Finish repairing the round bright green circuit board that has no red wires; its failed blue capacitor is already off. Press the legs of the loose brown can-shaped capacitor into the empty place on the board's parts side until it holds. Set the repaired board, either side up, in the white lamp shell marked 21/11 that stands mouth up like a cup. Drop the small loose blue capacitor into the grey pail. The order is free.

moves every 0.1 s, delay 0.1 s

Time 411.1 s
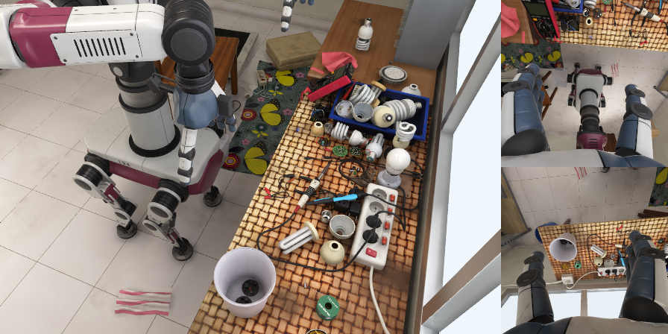C550 R477620367500600500537500593126t500425645i523574647m500574647r477574647e398564365 L527611477500600500463500407126t500576645i523426647m500426647r477426647e495533547

hold
R500502500 L500503500e497499497
R501508500e502504500 L501508500e491498491
R501515499500500501500e503510499 L501515499500500501500e488500486
R502521499e503518496 L502520499e489505485
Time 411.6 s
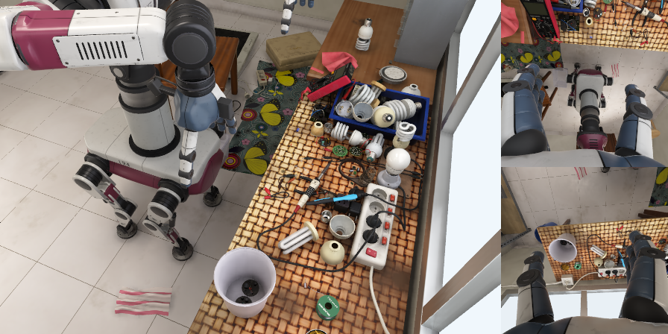C550 R478623367500600500537500593126t500425645i523574647m500574647r477574647e398565365 L527614477500600500463500407126t500576645i523426647m500426647r477426647e494533546

R502526499501500501500e503523495 L502525499501500501500e491509485
R501530499e503526494 L502530499e493512484
R501528499e502527493 L501529500e500515492
R501524500500500501500e502528492 L500525500500500501500e514521505
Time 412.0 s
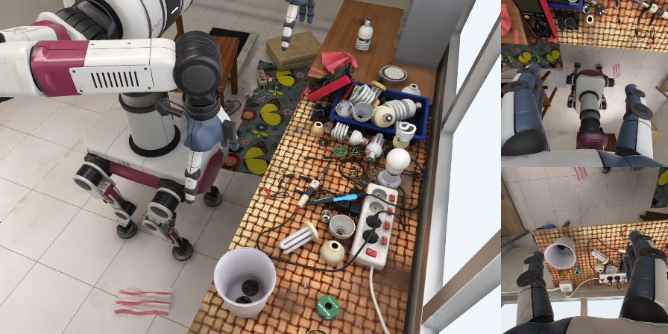C550 R478635366498600501537500593126t500425645i523574647m500574647r477574647e400574362 L528626476498600501463500407126t500576645i523426647m500426647r477426647e490536539

R501522501e503532491 L500522500e528528516
R501522501e503539488 L500522500e537534521
R500521500e503542488 L501520500e537536521
R500520500e504544488 L500520500e537539518
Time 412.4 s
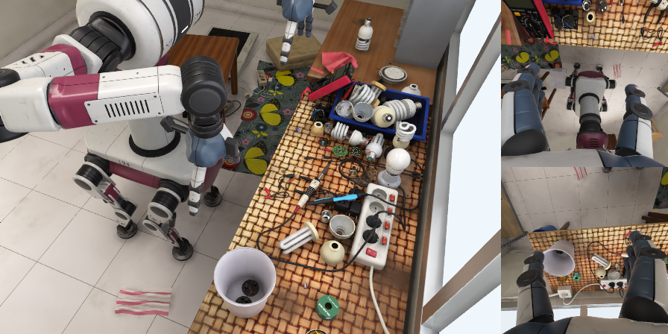C550 R478644367498600501537500593126t500425645i523574647m500574647r477574647e401588358 L528636476498600501463500407126t500576645i523426647m500426647r477426647e500548544

R500522501e506548487 L500522500e540543517
R500521500e506544489 L501521500e537541513
R500518499e505536492 L500517500e530536509
R499516500e505533493 L498516501e527535507
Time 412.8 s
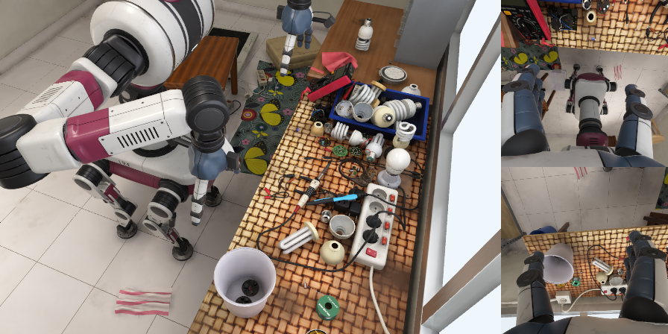C550 R479653367498600501537500593126t500425645i523574647m500574647r477574647e402607353 L528644476498600501463500407126t500576645i523426647m500426647r477426647e516564552

R499518500e505536493 L499518501e529539506
R500520500e505538493 L501520500500500500500e530542505
R499519500500500500500e505539493 L499519500e530543504
R498515501500500499500e504536494 L498515501500500499500e526539503
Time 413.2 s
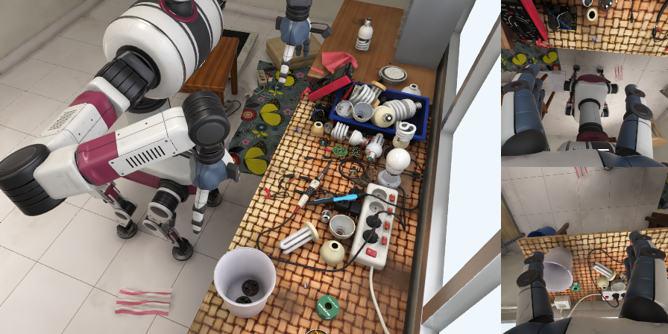C550 R478661366498600501537500593126t500425645i523574647m500574647r477574647e404623350 L528652476498600501463500407126t500576645i523426647m500426647r477426647e528581555

R498511501500500499500e505531495 L498511501500500499500e521534501
R499506501e503519497 L498506500500500499500e513522500
R499501500500500500500 L498500500e506509501
hold
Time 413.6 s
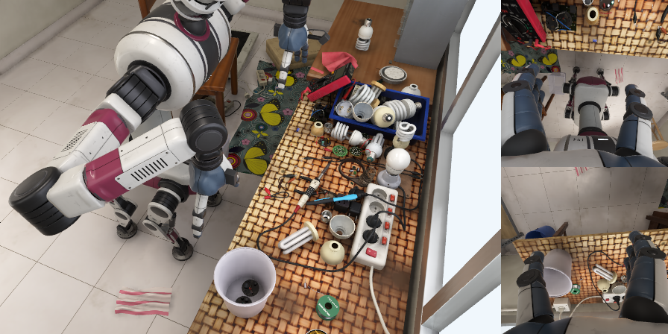C550 R478665367500600500537500593126t500425645i523574647m500574647r477574647e406636348 L527656477500600500463500407126t500576645i523426647m500426647r477426647e537594556

R499501501500500500500 L499501500500500500500
hold
hold
Ri500501500r500501500
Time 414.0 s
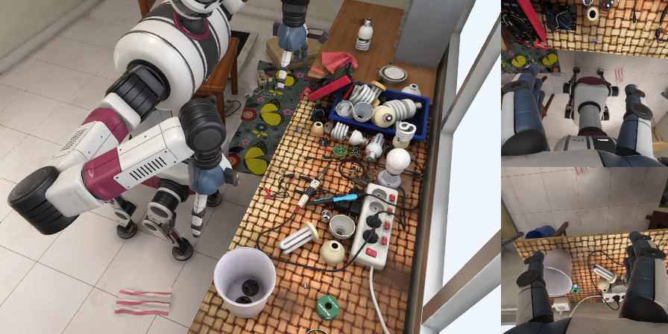C550 R478665367500600500537500593126t500425645i523574647m500574647r477574647e406635348 L527656477500600500463500407126t500576645i523426647m500426647r477426647e537594556

Ri500507497r500507497
Ri500516492r500516492
Ri500518490r500518490
Ri500520487r500520487
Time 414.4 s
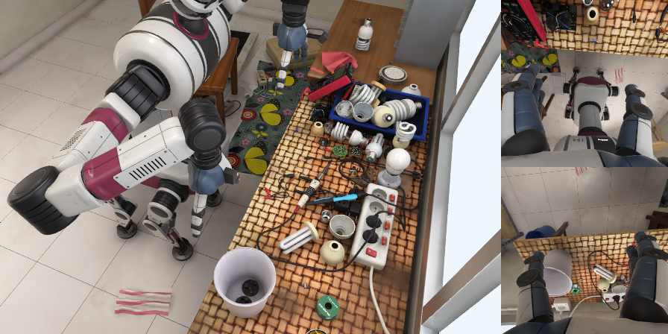C550 R477665367500600500537500593126t500425645i523584642m500574647r477584642e406635348 L527656477500600500463500407126t500576645i523426647m500426647r477426647e537594556

Ri500514490r500514490
Ri500510492r500510492
hold
hold
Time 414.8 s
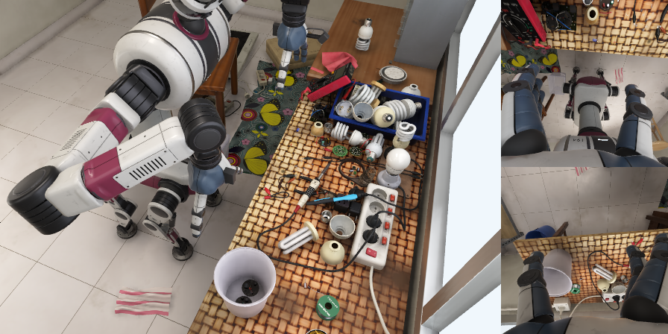C550 R477664367500600500537500593126t500424645i523601631m500574647r477601631e406635348 L527656477500600500463500407126t500576645i523426647m500426647r477426647e537594556

R504500506500498500500t500506500m500494500 L502500502500504500500t500494500i500506500m500506500r500506500
R508500512500495500500t500512500m500488500e510497498 L505500503500509500500t500488500i500512500m500512500r500512500e507510504
R510500518500493500500t500511500m500489500e515496498 L508500505500513500500t500488500i500512500m500512500r500512500e512518503
R512501520500492500500t500510499m500490499e518495498 L510500506500516500500t500490500i500511500m500511500r500511500e514522505
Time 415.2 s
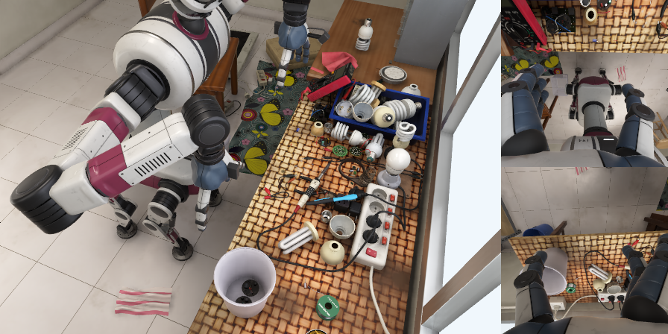C550 R479664370500600500533500594115t500432646i523602629m500565647r477602629e408634348 L528655478500600500455500411115t500568645i523435647m500435647r477435647e538596556

R515500524500491500500t500508499m500489499e522494498 L511499507500518500500t500493500i500511500m500511500r500511500e513522505
R517500527500490500500t500507500m500489500e526492499 L511500507500519500500t500494500i500511500m500511500r500511500e509517505
R518500529500489500500t500506500m500488500e527490500 L511500507500519500500t500494500i500511500m500511500r500511500e506513505
R518499530501488500500t500507500m500487496 L511499507500519500500t500493500i500511500m500511500r500511500e504510506
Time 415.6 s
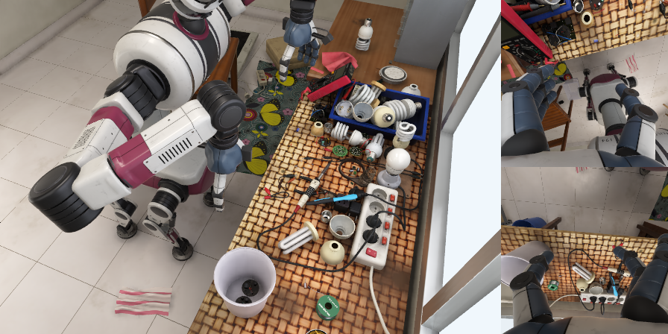C550 R486665381500600499520501598093t500441645i523602629m500552647r477602629e417632347 L532655480500600500433500426093t500559646i523448647m500448647r477448647e543605559

R518499531501488500500t500508500m500488493 L511499507500519500500t500492499i500511500m500511500r500511500e503508505
R518500530500488500500t500508500m500487486 L512501507501519500500t500491499i500511500m500511500r500511500e503507505
R518500530500488499500t500509499m500488487 L512500506501519500500t500491500i500512500m500512500r500512500e502508505
R518500530501488499500t500509496m500489491 L511499506500518500500t500490500i500512500m500512500r500512500e503509504
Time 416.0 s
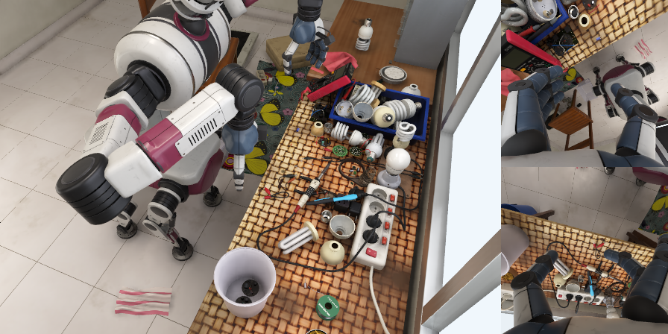C550 R494664394499600499502501600068t500449645i523602629m500535636r477602629e430627348 L537655483500600500415500448072t500551645i523461647m500461647r477461647e544609561

R518500530501489500500t500510493m500490497 L510499507500518500500t500490500i500512500m500512500r500512500
R519500531501489500500t500509490m500489500 L511500507500519500500t500490500i500506500m500506500r500506500
R519500531500488500500t500513487m500493500 L512500507500519500500t500489500i500505500m500505500r500505500
R518500530500488499500t500511490m500495500 L511499507500519500500t500488500
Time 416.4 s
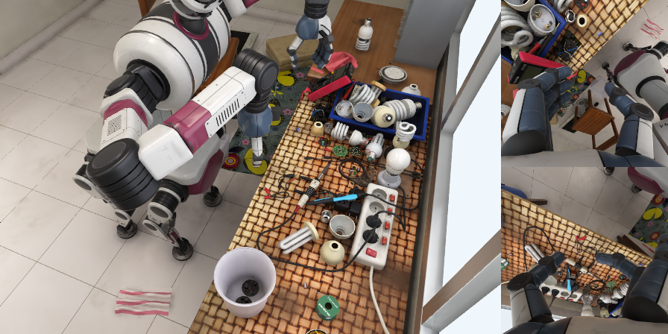C550 R502664407500600500485500599043t500461637i523602629m500522631r477602629e444621352 L542655486500600500404500473050t500540645i523472647m500472647r477472647e545612564

R518500530501488499500t500509494m500496500 L511499507500519500500t500488500
R518500530501488500500t500506498 L511499506500519500500t500495499i500504499m500504499r500504499
R518500531500488500500t500505500 L511500506500519500500t500497500i500501500m500501500r500501500
R518500531500488499500t500509500 L511500507500519500500t500495498i500502499m500502499r500502499
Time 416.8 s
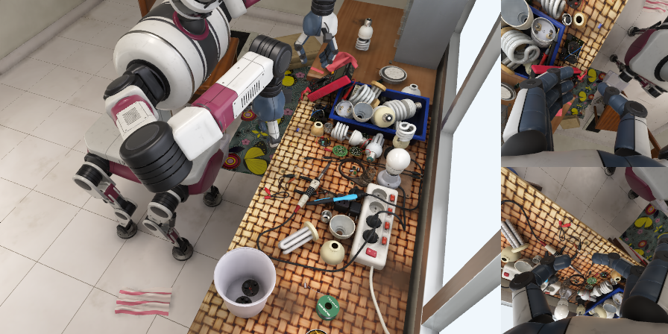C550 R509664420499600500468500595028t500472629i523602629m500518631r477602629e458617358 L547654489500600500400500501036t500530645i523476647m500476647r477476647e546614566

R518499530501488499500t500506500e530497520 L511499507500519500500t500489497i500504499m500504499r500504499
R518500530501489500500t500505500e530500520 L511499507500519500500t500498500i500499500m500499500r500499500
R519500530500489500500t500504500 L511499507500519499500
R519500531500488499500t500501499i500499501m500497498r500499501 L511500507500519499500
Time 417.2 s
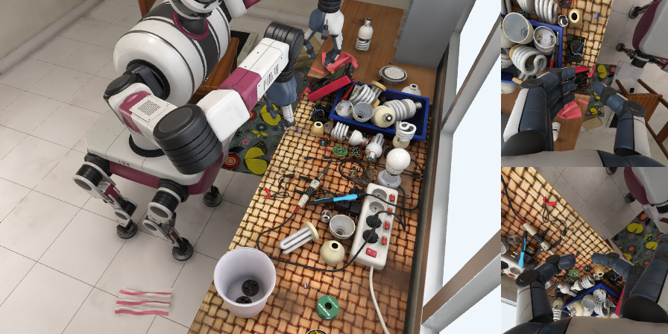C550 R517664433499600500452500588021t500479629i523602629m500517631r477602629e471615367 L551654492499600500404500529029t500524644i523477646m500477646r477477646e546616568

R518499531500488499500t500502500i500501500m500500499r500501500 L511499507500519500500
R518500530501488499500 L511499506500519500500
R519501530501489500500m500501501 L511500506500519500500
R518502529500489500500t500501500 L511500506500518500500e502508502
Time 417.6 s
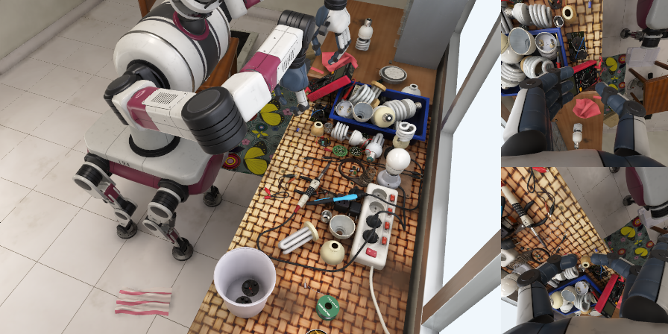C550 R525664446500600500437500578018t500481629i523603629m500517630r477603629e482613377 L556654495500600500416500555033t500527645i523475646m500475646r477475646e546618570

R517504529500489499500 L511499507500518500500
R516509528500490499500e520507524 L511499507501519500500
R514516523500492500500 L511499507501519499500
R511522518500494500500 L511500507500519500500e496495506
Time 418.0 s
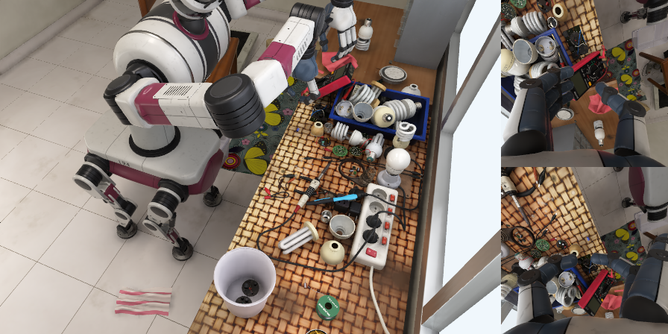C550 R532667458500600499426500567018t500481629i523601630m500517631r477601630e491614389 L561653498500600500434500576034t500527645i523475646m500475646r477475646e547621571

R508528513 L511499507500519500500
R505531510501499499500 L511498507500519499500
R504533507e506511503 L511500506500519500500
R504531506 L512500506500519500500
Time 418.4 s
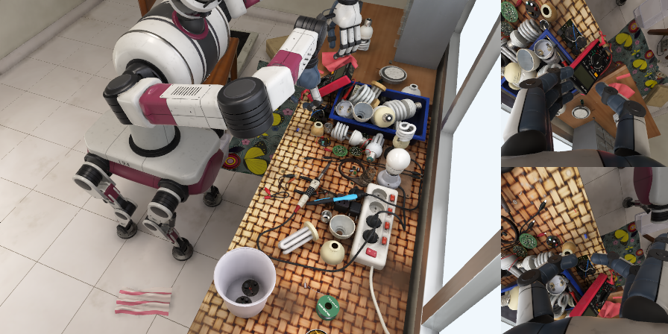C550 R535679463500600500424500564018t500481629i523601630m500517631r477601630e496620394 L566653501500600500458500591034t500527645i523475646m500475646r477475646e545620573

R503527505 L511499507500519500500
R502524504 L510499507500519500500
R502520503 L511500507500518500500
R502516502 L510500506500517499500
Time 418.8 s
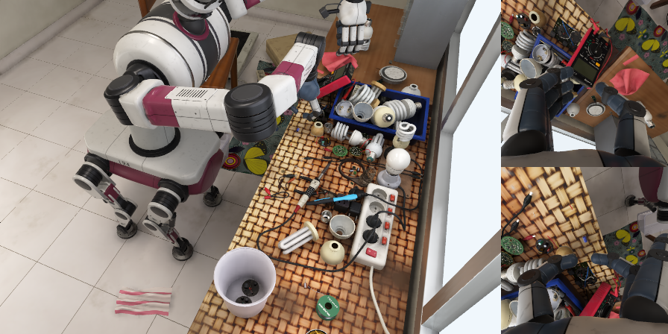C550 R537690465500600500424500564018t500481629i523601630m500517631r477601630e499624395 L570653503500600500485500599034t500527645i523475646m500475646r477475646e546621574

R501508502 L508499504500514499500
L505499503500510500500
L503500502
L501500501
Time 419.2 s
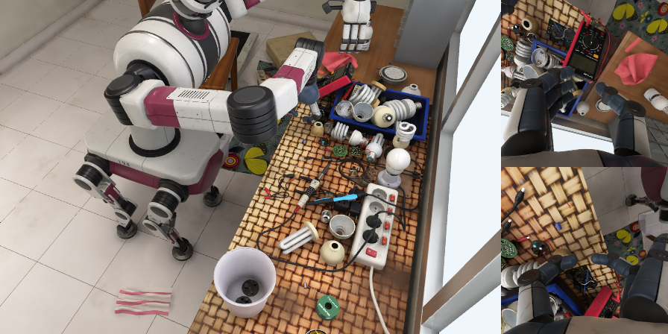C550 R537693466500600500424500564018t500481629i523601630m500517631r477601630e500626396 L573652505500600500503500600034t500527645i523475646m500475646r477475646e546622574

hold
hold
R500500493500497500500
R501500486500493500500
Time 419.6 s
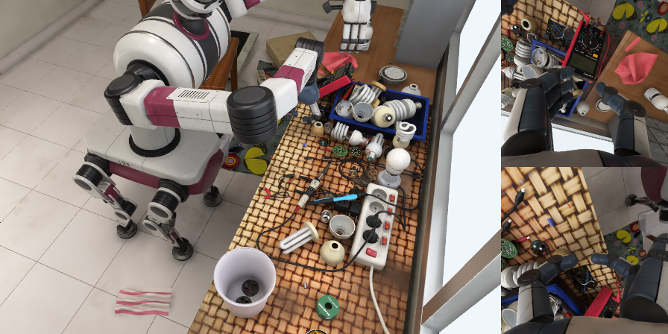C550 R537693466500600500423500564018t500481629i523601630m500517631r477601630e500626396 L573652505500600500503500600034t500527645i523475646m500475646r477475646e546622575

R501501478500489500500
R501501474500487500500
R501506475500488500500
R502513479500490500500
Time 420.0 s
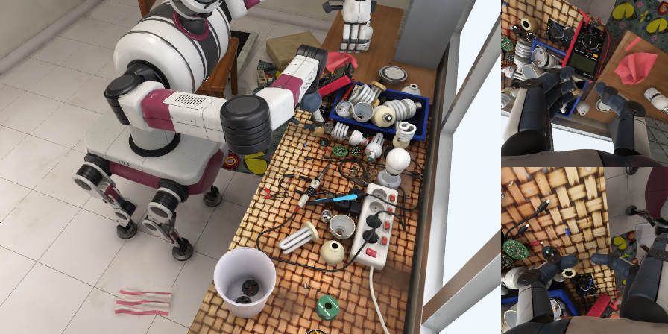C550 R538693456500600500414500551018t500481629i523601630m500517631r477601630e497627389 L573652505500600500503500600034t500527645i523475646m500475646r477475646e546622575

R501518488
R500518496
R500514500
R500509501
